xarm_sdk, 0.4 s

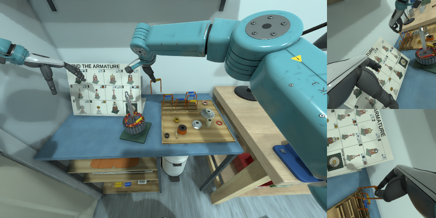R 679 -72 1048, 9 -36 -93, 98 20 1, 0, tips 15 38 124, 16 53 125, 7 45 63. L 666 290 1067, -5 -14 -99, -68 73 -7, 96, tips 15 12 123, 21 -106 124, 4 -106 125. Base. Head -12 42. Camera 177 -17 1302, 73 -15 -67, -21 -98 0
right.set_servo_cartesian([679.4, -72.1, 1048.0, 179.1, 21.5, 101.2])
right.set_gripper_position(0)
right.move_thumb(15.5, 37.9, 123.7)
right.move_index(16.5, 52.8, 125.5)
right.move_middle(6.6, 45.1, 63.1)
left.set_servo_cartesian([666.5, 289.7, 1067.0, -176.1, -7.8, -137.4])
left.set_gripper_position(850)
left.move_thumb(15.2, 12.0, 123.1)
left.move_index(21.2, -105.7, 124.2)
left.move_middle(4.1, -106.2, 125.3)
base.move(0.0, 0.0, 0.0)
head.move(-12.0, 42.0)

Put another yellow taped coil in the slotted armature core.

right.set_servo_cartesian([656.7, 30.2, 1050.0, 177.6, 22.6, 117.3])
right.move_thumb(17.0, 45.4, 121.2)
right.move_index(17.5, 44.8, 123.5)
right.move_middle(6.6, 45.2, 63.0)
left.set_servo_cartesian([666.5, 289.7, 1066.9, -176.1, -7.8, -137.4])
base.move(0.0, -0.1, 0.0)
